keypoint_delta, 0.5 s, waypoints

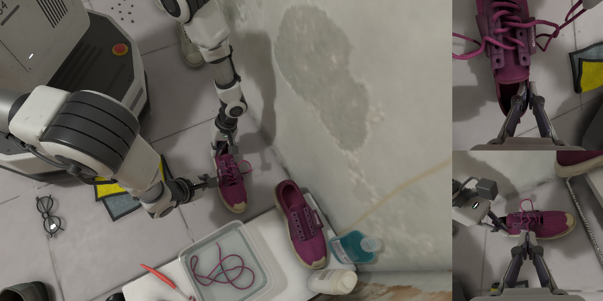R 3 806 262, 58 67 46, 34 32 -89, 2. L 14 881 381, -20 93 -30, -95 -25 -16, 3. Camera 947, 5 91 40, 100 -5 0

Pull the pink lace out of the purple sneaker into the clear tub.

R440527475481512501480509510 L497505502505500498496498497
